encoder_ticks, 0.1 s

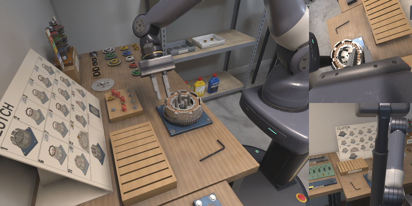R joints 28 41 82 33 79 -129, 486 -89 991, 1 61 -79, 100 -4 -2, 22. Torso joints 525. Base. Camera 635 364 1344, -20 -76 -63, -95 31 -8
2366,2509,2986,2428,2942,585,22,525,0,0,2048

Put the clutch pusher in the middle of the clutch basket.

2350,2517,2933,2388,2908,710,22,525,0,0,2048
